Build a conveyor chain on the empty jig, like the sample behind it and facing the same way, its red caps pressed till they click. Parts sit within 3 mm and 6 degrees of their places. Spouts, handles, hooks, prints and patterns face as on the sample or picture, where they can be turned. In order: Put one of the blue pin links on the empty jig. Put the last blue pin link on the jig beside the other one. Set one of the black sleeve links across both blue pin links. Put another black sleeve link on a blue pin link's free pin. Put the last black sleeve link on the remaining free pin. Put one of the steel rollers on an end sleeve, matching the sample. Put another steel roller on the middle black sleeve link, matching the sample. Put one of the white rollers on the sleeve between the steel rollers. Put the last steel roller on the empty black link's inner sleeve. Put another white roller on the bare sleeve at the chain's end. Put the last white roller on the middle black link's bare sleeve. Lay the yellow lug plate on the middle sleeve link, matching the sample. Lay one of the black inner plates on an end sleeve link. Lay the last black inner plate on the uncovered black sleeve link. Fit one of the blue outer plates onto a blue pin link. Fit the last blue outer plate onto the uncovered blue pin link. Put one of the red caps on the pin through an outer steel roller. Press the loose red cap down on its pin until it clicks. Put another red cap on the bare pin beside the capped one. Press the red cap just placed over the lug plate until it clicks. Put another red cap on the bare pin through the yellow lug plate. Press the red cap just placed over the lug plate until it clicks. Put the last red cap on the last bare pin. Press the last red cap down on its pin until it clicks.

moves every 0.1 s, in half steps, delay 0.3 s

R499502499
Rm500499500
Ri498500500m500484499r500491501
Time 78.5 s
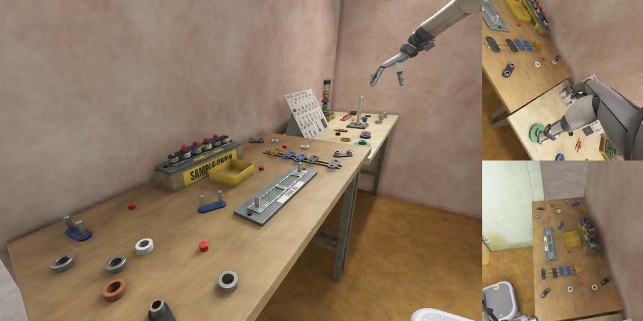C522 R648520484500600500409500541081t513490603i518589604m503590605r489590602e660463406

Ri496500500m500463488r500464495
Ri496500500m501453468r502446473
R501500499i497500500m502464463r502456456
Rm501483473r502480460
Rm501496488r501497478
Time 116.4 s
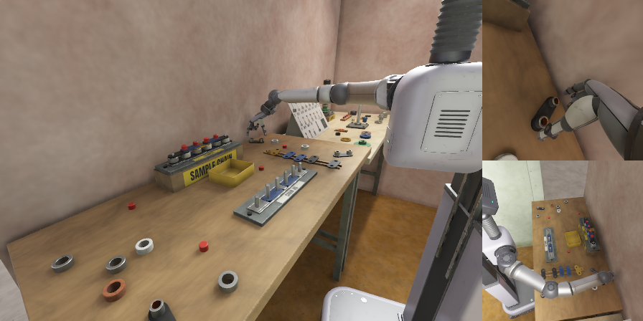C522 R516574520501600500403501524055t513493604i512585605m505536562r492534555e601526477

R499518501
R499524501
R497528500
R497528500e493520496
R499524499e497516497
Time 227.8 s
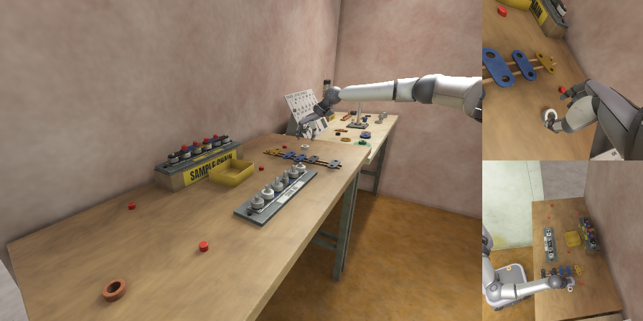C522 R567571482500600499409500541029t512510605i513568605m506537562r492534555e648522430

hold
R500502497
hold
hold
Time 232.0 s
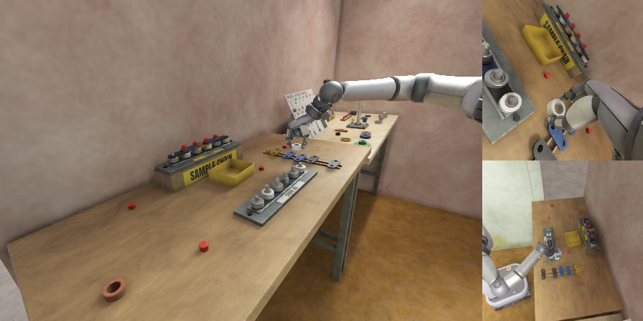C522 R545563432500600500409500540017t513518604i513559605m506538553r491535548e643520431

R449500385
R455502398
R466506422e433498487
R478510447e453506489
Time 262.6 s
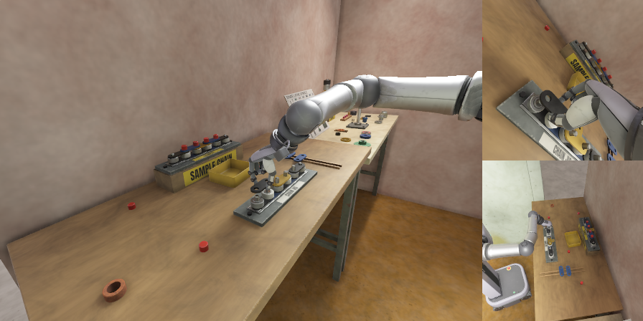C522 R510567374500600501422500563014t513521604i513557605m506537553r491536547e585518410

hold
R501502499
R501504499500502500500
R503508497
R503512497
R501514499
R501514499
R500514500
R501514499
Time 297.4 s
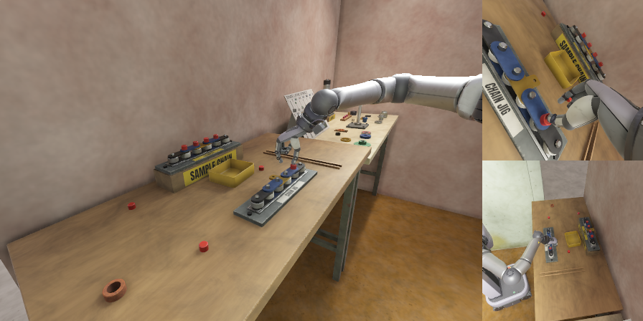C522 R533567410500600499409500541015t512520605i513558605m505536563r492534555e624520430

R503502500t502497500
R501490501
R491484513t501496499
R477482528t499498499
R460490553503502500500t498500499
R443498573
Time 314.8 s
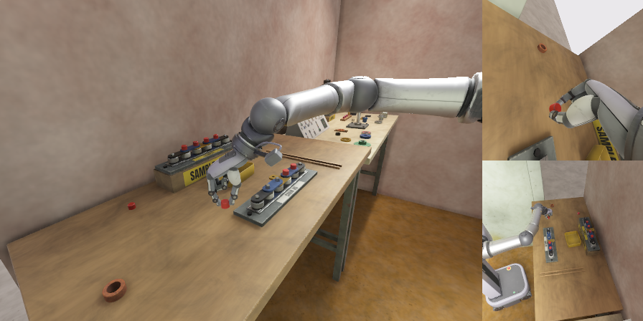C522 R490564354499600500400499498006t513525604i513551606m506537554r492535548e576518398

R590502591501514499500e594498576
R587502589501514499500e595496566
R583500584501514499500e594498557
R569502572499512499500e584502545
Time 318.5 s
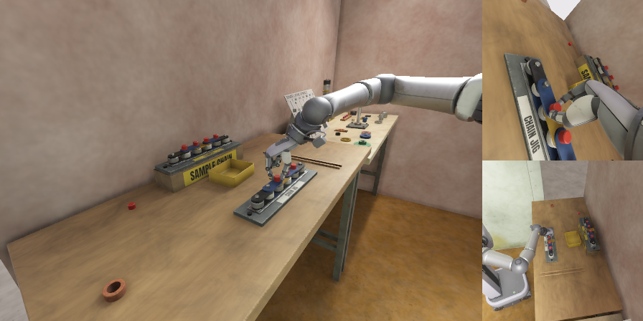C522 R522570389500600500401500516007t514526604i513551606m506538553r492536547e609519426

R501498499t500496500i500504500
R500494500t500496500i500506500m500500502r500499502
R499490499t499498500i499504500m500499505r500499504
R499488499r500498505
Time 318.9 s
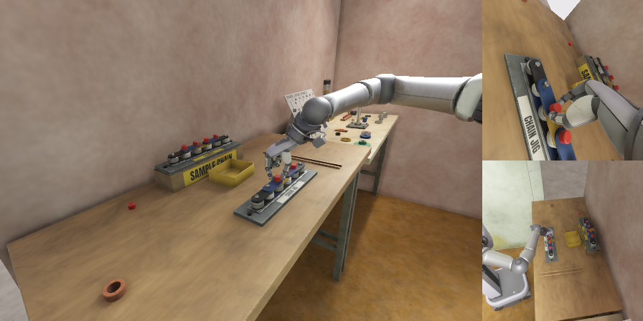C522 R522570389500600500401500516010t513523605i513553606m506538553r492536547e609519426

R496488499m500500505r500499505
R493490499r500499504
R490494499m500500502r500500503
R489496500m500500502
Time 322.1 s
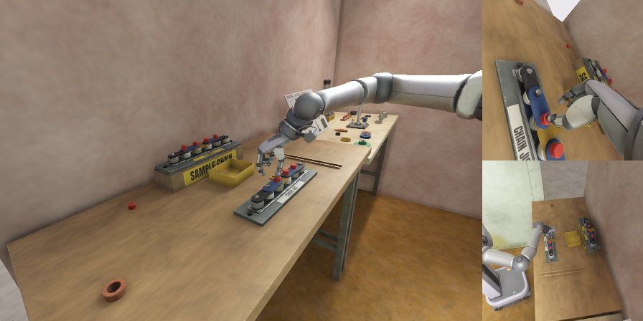C522 R517567389500600500401500516015t512520605i512559606m505536562r492534555e605518424

R501484499
R500476500t502499500
R500476500t499498500
R501484499
hold
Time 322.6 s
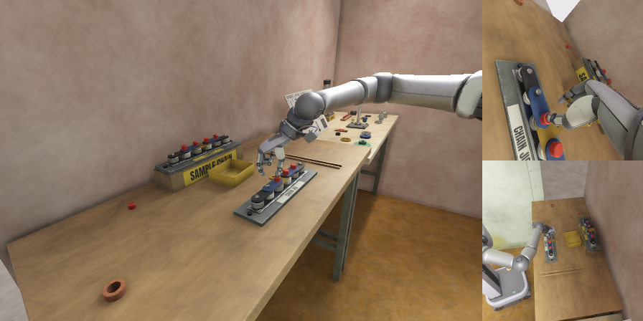C522 R517566389500600500401500516015t514520605i512560606m505536562r492534555e606518424

hold
hold
hold
B501501500
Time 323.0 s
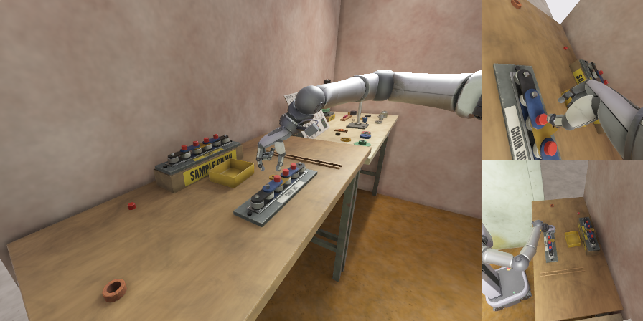C522 R517563389500600500401500516017t513518605i512560606m505536562r492534555e606516424

B507505500
B517513500
B527522500
B536529500
B542534500
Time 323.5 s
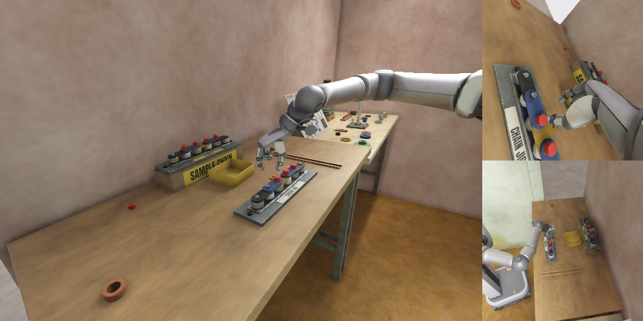C522 R517562389499600500401499516018t513518605i512561606m505536562r492534555e605516424

B547537500
B549539500
B549539500
B546537500
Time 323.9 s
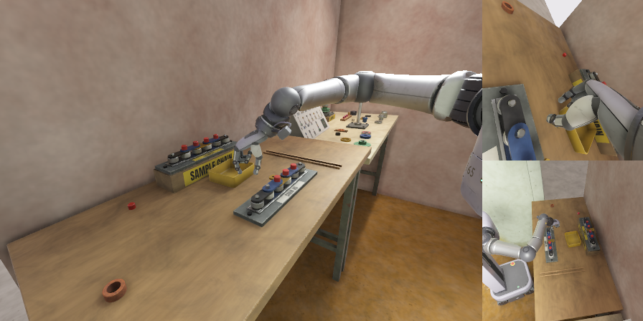C522 R498562384499600500401500516018t513518605i512561606m505536562r492534555e587516420

B541533500
B534527500
B525521500
B516513500
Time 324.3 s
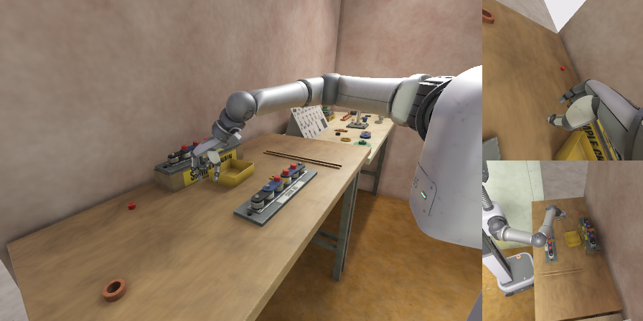C522 R472563378500600500401500516018t513518605i512561606m505536562r492534555e561516413

hold
hold
hold
hold
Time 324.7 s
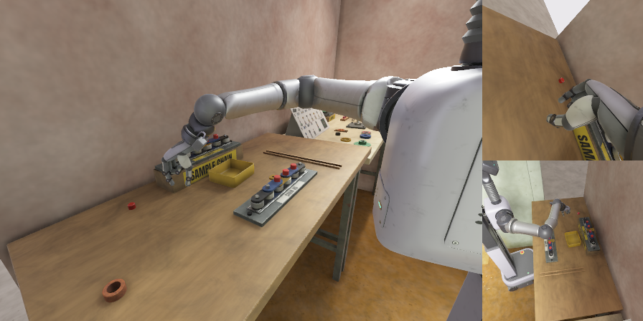C522 R457563374500600500401500516018t513518605i512561606m505536562r492534555e546516409

hold
hold
R500502500
hold
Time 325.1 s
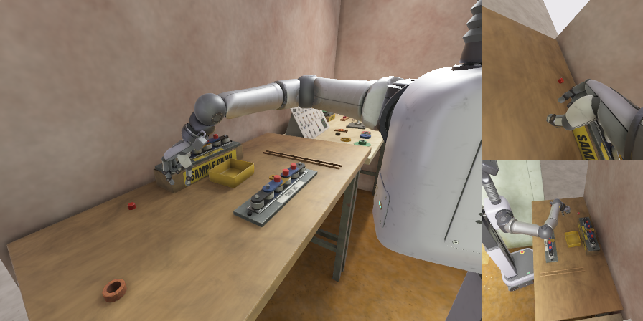C522 R458563374500600500401500516018t513518605i512561606m505536562r492534555e546516409

hold
hold
R492502500
R479502502
R452502508
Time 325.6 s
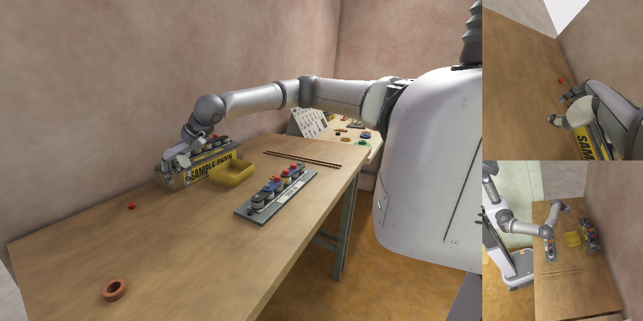C522 R457563374500600500401500516018t513518605i512561606m505536562r492534555e546516409

R428502513
R404502518
R392506520e422510449
R383520520e414518437
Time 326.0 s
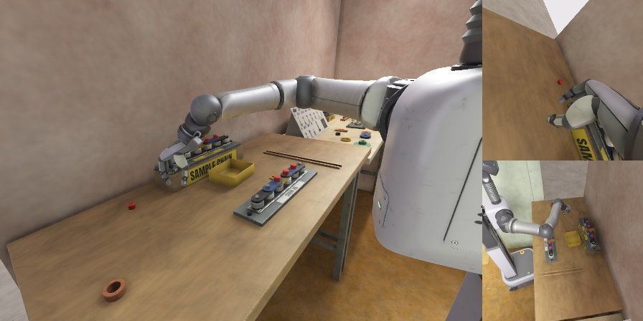C522 R454563375500600500401500516018t513518605i512561606m505536562r492534555e543516408

R383536520e411528426
R392552520
R406558516
R435552511
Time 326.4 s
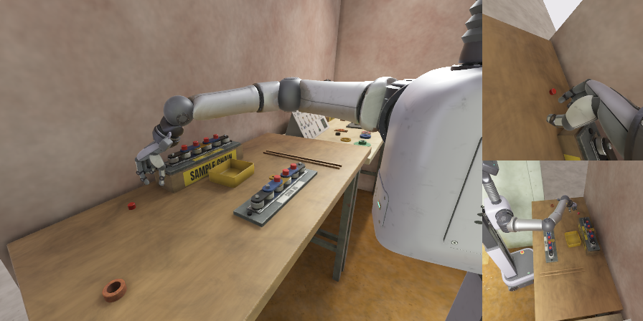C522 R437564378500600499401500516018t513518605i512561606m505536562r492534555e531517400

R462538506
R483522504
hold
hold
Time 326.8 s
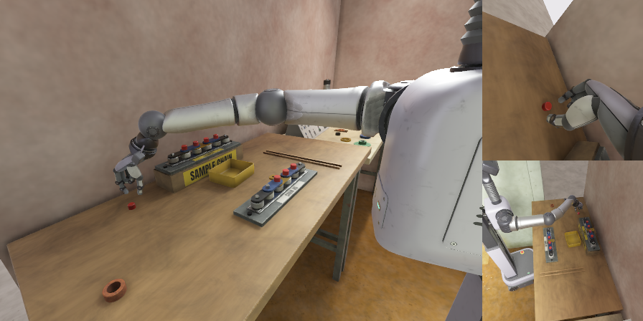C522 R421572381500600499401501516018t513518605i512561606m505536562r492534555e518523387

hold
hold
hold
hold
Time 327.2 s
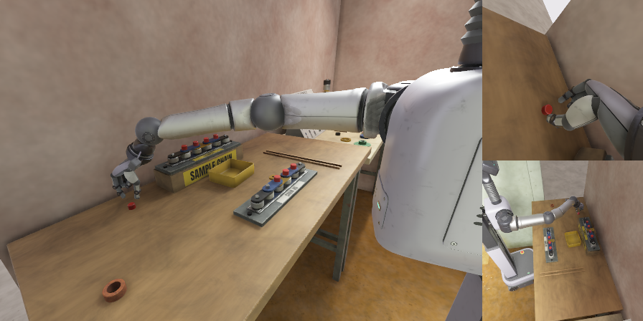C522 R419575381500600500401500516018t513518605i512561606m505536562r492534555e516524384

R499504499
R497510497
R497518497
R497524497
R499528499
R499530499
R500526497
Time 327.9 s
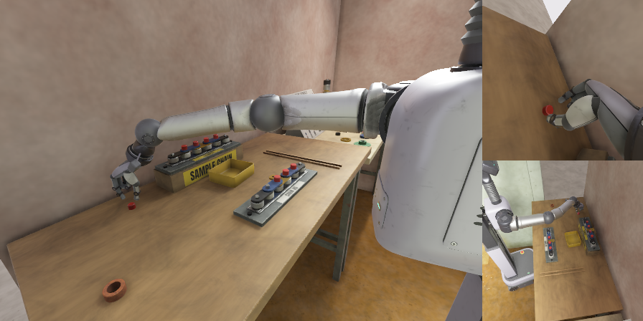C522 R418576381500600500401500516018t513518605i512561606m505536562r492534555e516525383

R501518499t499506500i500494500
R500510500t499507500i500493500
R500506500t499507500i500493500
Rt500507499i501493499
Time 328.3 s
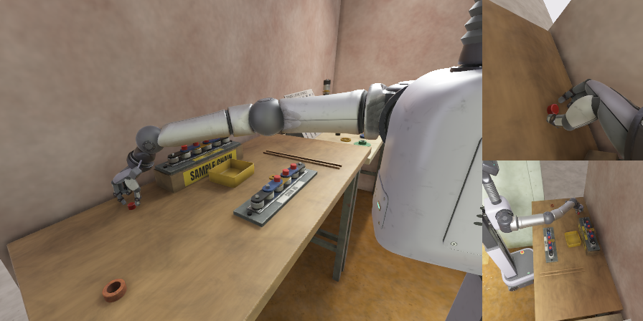C522 R418580381500600500401500516018t513518605i512561606m505536562r492534555e515527382

Rt500506499i501493499
R501502499t501504499i501496499
Rt501508498i501492498m500500499r500500499
Rt502512496i502488496m500500497r500500497
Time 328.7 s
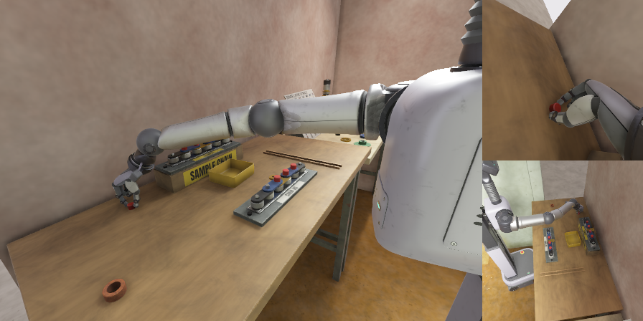C522 R418582381500600500401500516007t512525605i513554606m505536562r492534555e515528382

Rt502513496
Ri502487496m500500497
Rt501512496m500500497r500500498
Rr500500498
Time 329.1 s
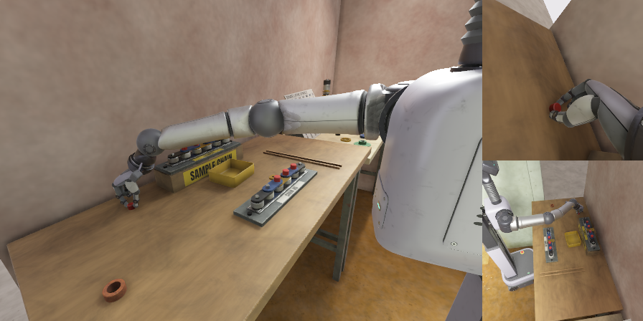C522 R418582381500600500401500516006t512526605i513553606m505536561r492534554e515528382

hold
R501494499m500500497r500500498
R504482498
R517460499501496499500e518484528
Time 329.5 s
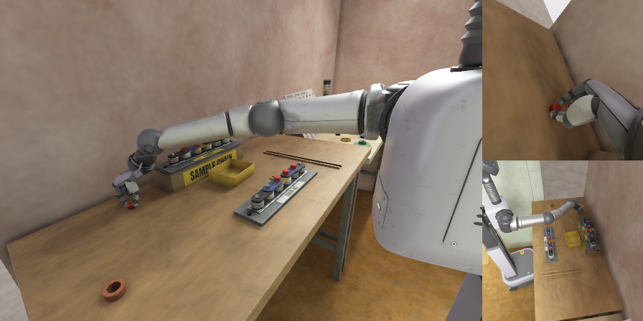C522 R418582381500600500401500516005t512526604i514552606m505536557r492534551e515528382

R534440499501490499500t502512497m500501498r500501498
R565422497500480500500
R593416496500472500500
R616428495500464500500
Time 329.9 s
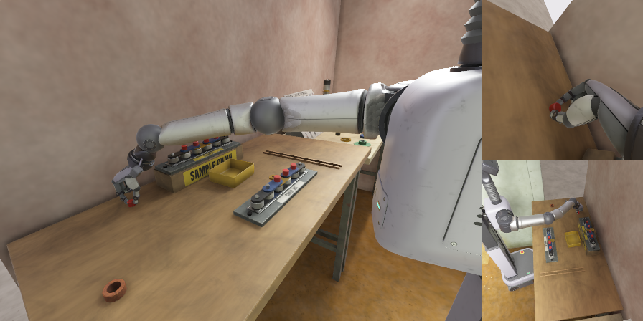C522 R419578381500600500401500515005t512526604i514552606m505537555r492534549e516526384

R630446495499460499500t502513496m500500499r500501499e610480590
R636468495499458499500e615494579
R638484494499456499500e617502568
R638496494500456497500e615504555
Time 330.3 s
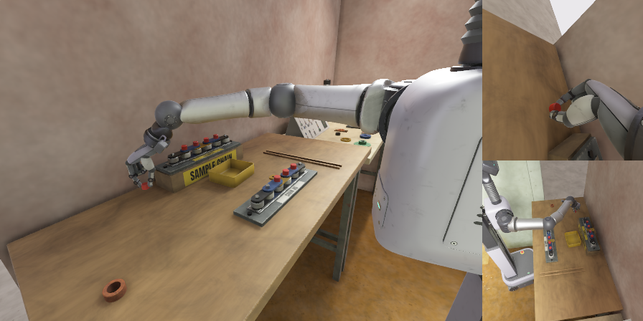C522 R432566381500600500400500502006t513526605i514552606m505538553r492535548e528520398

R638500492500456497500e616506545
R638502492499456499500e617506535
R637502493499456499500e617506526
R637502493499458499500e617506518
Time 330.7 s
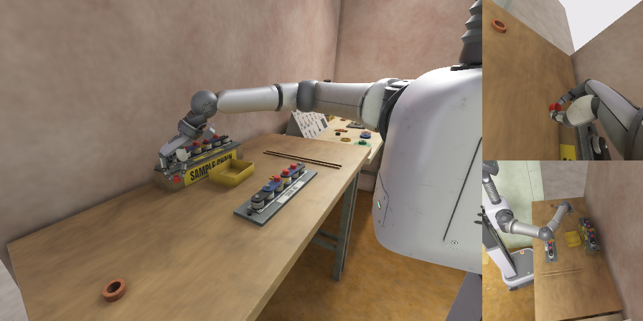C522 R457561380500600500403500474006t513526605i514552606m505537552r492536547e547519410

R637502493499458499500
R637502493500456497500
R636502495500456497500
R631502493500458500500
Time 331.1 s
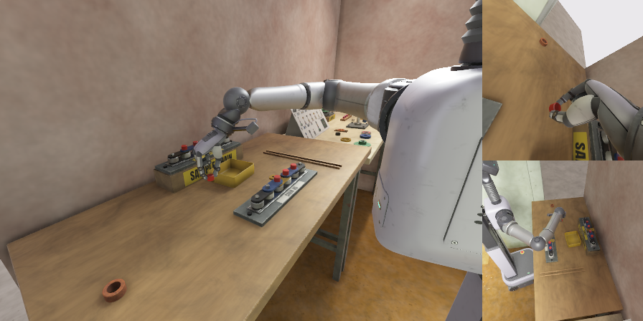C522 R479561379500600500412500452006t513526605i514552606m505537552r492536547e567520415

R623502494499462499500
R600504495499468499500
R575508496499476499500
R544514497499484499500
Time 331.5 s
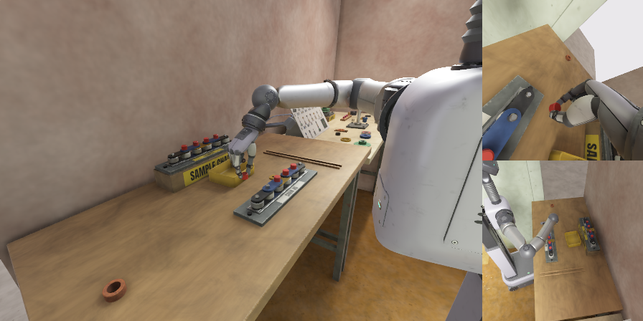C522 R502561379500600501426500432006t513526605i514552606m505537552r492536547e586520415

R523518499
R507516498
hold
hold
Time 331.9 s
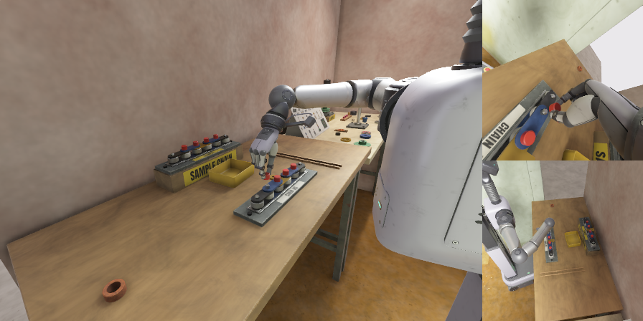C522 R514562379500600500436500423006t513526605i514552606m505537552r492536547e599520412

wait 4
R500504500
R499506501
R500510503501500501500
R499512501
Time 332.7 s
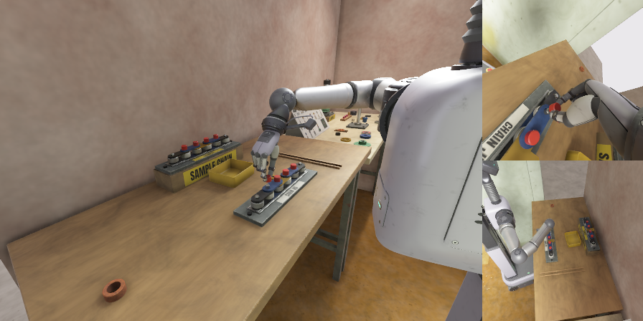C522 R514564379500600500436500423006t513526605i514552606m505537552r492536547e599521412

R500514500
R499514499
R499514499
R499514499
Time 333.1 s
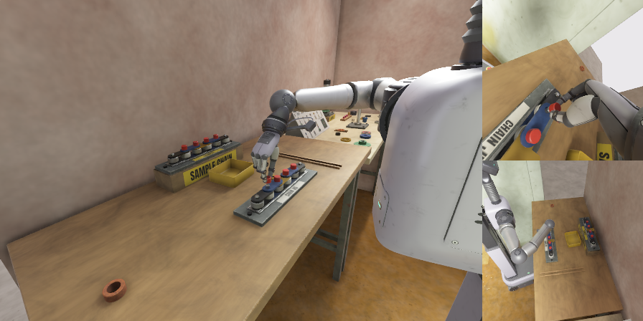C522 R514565379500600500437500423006t513526605i514552606m505537552r492536547e599521412

R500514500
R501514499
R501514499
R501516499t503512497
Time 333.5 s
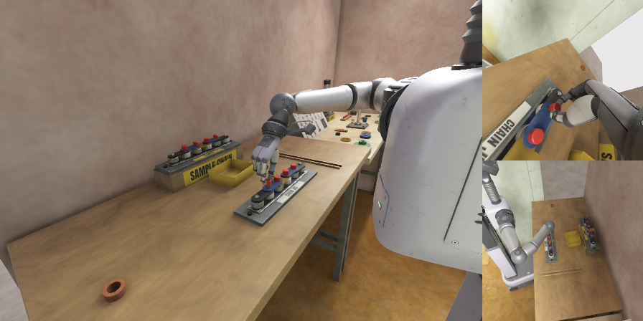C522 R514567379500600500437500423006t513526605i514552606m505537552r492536547e599521412

R500514500
hold
R499502499
hold
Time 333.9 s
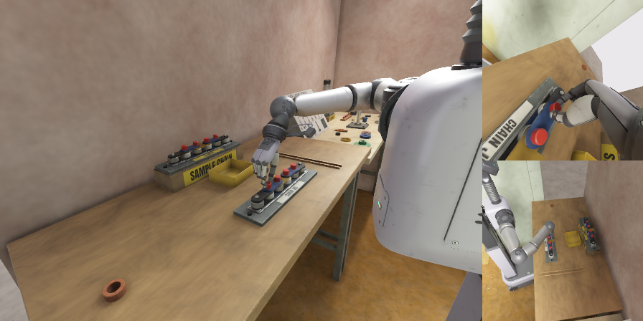C522 R514569379500600500437500423006t513527605i514552606m505537552r492536547e599521412

hold
hold
hold
hold
Rt501512497
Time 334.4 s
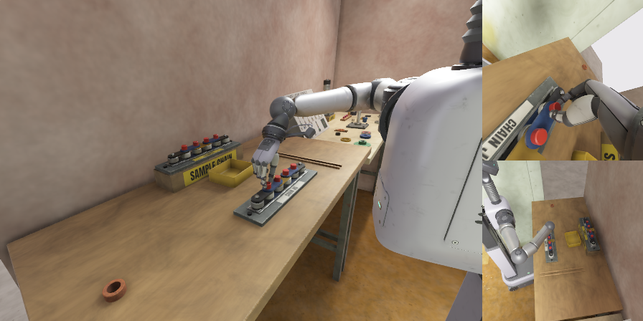C522 R514569379500600500437500423006t514526605i514552606m505537552r492536547e599521412

R501502499t500506498i500494498
Rt500499500i500501500
R500500500t500498500i500502500
Rt500497500i500503500
R499496499t500496500i500503500
R499494499t500495500i500504500m500499503r500499502
R500490497t500497500m500500505r500499504
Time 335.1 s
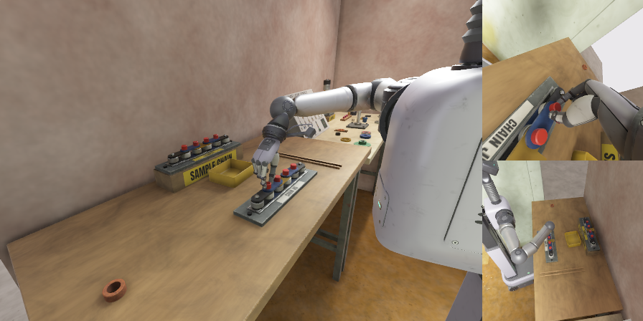C522 R514569379500600500437500423009t514525605i513555606m505537552r492536547e599521412

R500490497m500500506r500500505
R498490496t499500500m500500505r500499505
R495492493i499499500m500500502r500499504
R493494490m500500502r500499503
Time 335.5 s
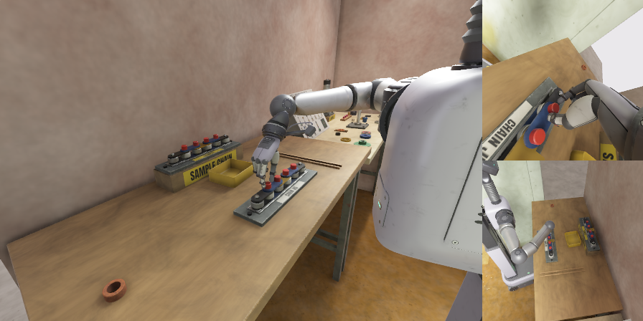C522 R514568379500600500437500423015t513520605i513558606m505537556r492535549e599521412

R491496489m500500502r500500502
R490498488
R490500488m500500502
R491500486499500499500
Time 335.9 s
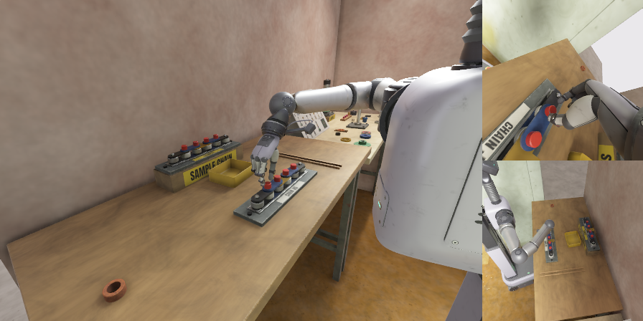C522 R514566378500600500437500423015t513520605i512558606m505537560r492534554e599521412

R492502488
R493502490m500500501
R495504493
R496506496
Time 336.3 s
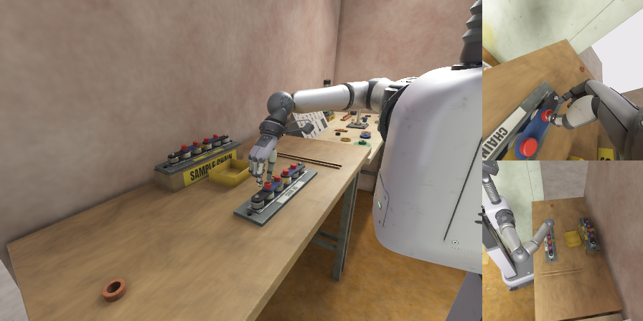C522 R512566376500600500437500423014t513520605i512558606m505537562r492534555e597521413

R497510497
R499514499
R499516499
R501520499
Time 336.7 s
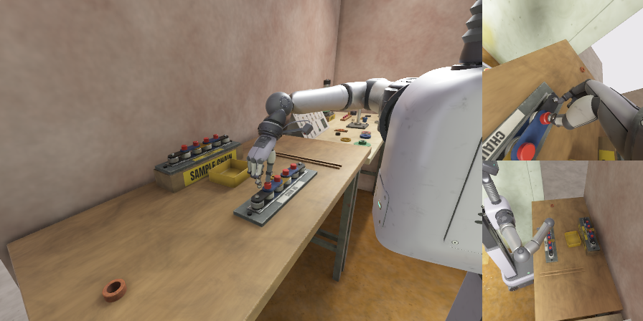C522 R511566375500600500437500423014t513520605i512558606m505536562r492534555e595521413

R500524500t500501499
R500526500
R499530499
R499532499
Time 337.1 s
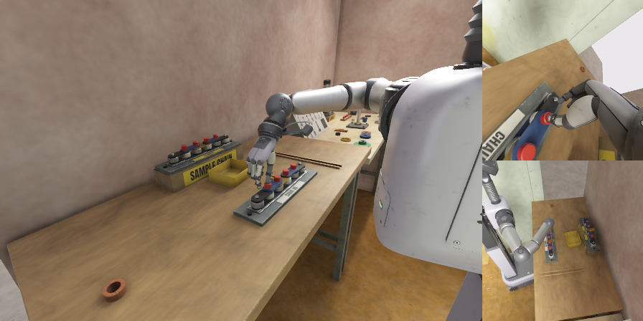C522 R511567375500600501436501423015t513520605i512558606m505536562r492534555e595521413

R499534499t500501501
R500536500
R496504502500500500500
R497504500497500500500t500502502
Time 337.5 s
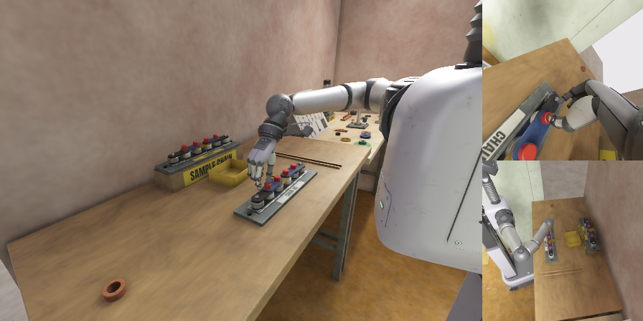C522 R511567375500600501436501423015t512520603i512558606m505536562r492534555e595521413

hold
hold
hold
hold
